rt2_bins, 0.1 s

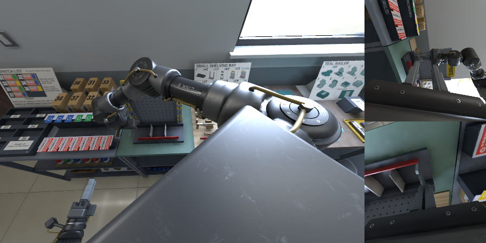R 604 -78 138, 27 -21 -94, 63 78 0, 3. L 422 190 195, 77 -64 -7, -18 -32 93, 30. Base. Head -41 56. Camera 103 -46 794, 43 -37 -83, -65 -76 0

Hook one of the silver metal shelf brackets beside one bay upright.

0 128 128 128 128 128 128 254 128 128 128 128 128 128 186 128 128 128 128 128
